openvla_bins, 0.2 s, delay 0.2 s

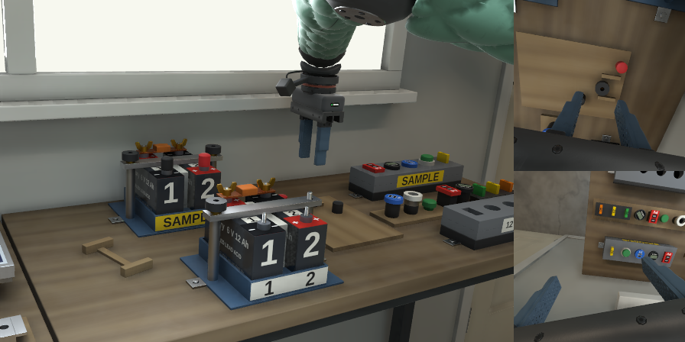R 521 -288 1278, -6 96 28, -63 18 -76, 110. L 104 -30 1111, -7 96 28, -46 -28 85, 44. Base. Camera 400, 6 -96 -29

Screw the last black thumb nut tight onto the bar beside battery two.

128 128 128 128 128 128 255 127 139 131 128 128 128 102 128 128 128
